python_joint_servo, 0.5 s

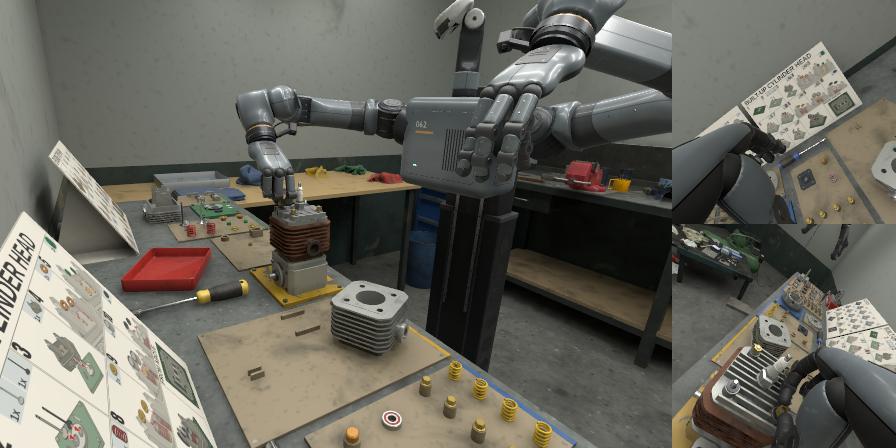R joints 76 63 -65 103 109 -60 -27, 575 -77 180, -1 -1 -100, 20 98 -1, 0, tips 17 33 107, 25 56 109, 6 44 64, -13 42 57. L joints 25 103 -4 118 90 -71 36, 540 371 326, 0 0 -100, -100 0 0, 96, tips 17 13 122, 29 -106 123, 6 -107 125, -18 -107 121. Torso joints 667. Base. Camera 976 585 379, -62 -73 -29, -77 64 4
right.servo_j([1.321, 1.104, -1.128, 1.801, 1.906, -1.040, -0.465])
right.gripper.move(0.000)
right.move_thumb(0.017, 0.033, 0.107)
right.move_index(0.025, 0.056, 0.109)
right.move_middle(0.006, 0.044, 0.064)
right.move_ring(-0.013, 0.042, 0.057)
left.servo_j([0.438, 1.793, -0.076, 2.054, 1.577, -1.233, 0.623])
left.gripper.move(0.096)
left.move_thumb(0.017, 0.013, 0.122)
left.move_index(0.029, -0.106, 0.123)
left.move_middle(0.006, -0.107, 0.125)
left.move_ring(-0.018, -0.107, 0.121)
torso.move(0.667)
base.move(0.000, 0.000, 0.000)

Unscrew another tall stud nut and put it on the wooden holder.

right.servo_j([1.355, 1.207, -1.314, 2.135, 1.106, -1.006, 0.937])
right.gripper.move(0.008)
right.move_thumb(0.017, 0.029, 0.107)
right.move_index(0.025, 0.061, 0.109)
right.move_middle(0.006, 0.044, 0.066)
right.move_ring(-0.014, 0.041, 0.059)
left.servo_j([0.432, 1.801, -0.080, 2.056, 1.578, -1.220, 0.624])
torso.move(0.670)
